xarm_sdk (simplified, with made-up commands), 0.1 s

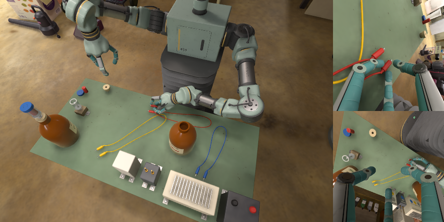R 408 -310 310, 0 0 -100, 0 100 0, 66, tips 0 -41 147, 35 20 146, -35 21 147. L 366 -125 24, 7 -75 -66, 6 -65 75, 24, tips 0 20 146, 17 -10 147, -17 -10 147. Base. Camera 828 139 850, -47 -20 -86, -34 94 -3
right.set_servo_cartesian([408.1, -310.0, 310.1, 179.7, 0.1, 179.9])
right.set_gripper_position(393)
right.move_thumb(0.0, -41.3, 146.6)
right.move_index(35.0, 20.1, 146.2)
right.move_middle(-35.4, 20.7, 146.5)
left.set_servo_cartesian([366.5, -124.6, 23.6, 131.1, -0.1, 5.5])
left.set_gripper_position(143)
left.move_thumb(0.0, 20.3, 146.3)
left.move_index(17.2, -10.1, 146.6)
left.move_middle(-17.0, -9.7, 146.6)
base.move(0.0, 0.0, 0.0)

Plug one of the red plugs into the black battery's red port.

right.set_servo_cartesian([407.9, -309.5, 310.3, 179.7, 0.1, 179.9])
right.move_index(34.7, 20.3, 146.1)
right.move_middle(-35.6, 20.7, 146.8)
left.set_servo_cartesian([366.8, -125.3, 15.6, 131.1, -0.1, 5.5])
left.set_gripper_position(95)
left.move_thumb(0.0, 16.3, 146.3)
left.move_index(13.1, -7.5, 146.6)
left.move_middle(-13.0, -7.7, 146.6)
